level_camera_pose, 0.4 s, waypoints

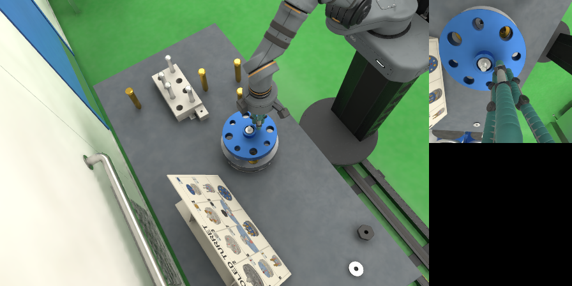R 46 945 511, 0 100 1, -1 -1 100, 14. Base. Camera 1122, -10 90 42, 99 11 0
R512736378500600501499499600014 B500500500

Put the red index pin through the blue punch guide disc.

R512739378500600500499500600008
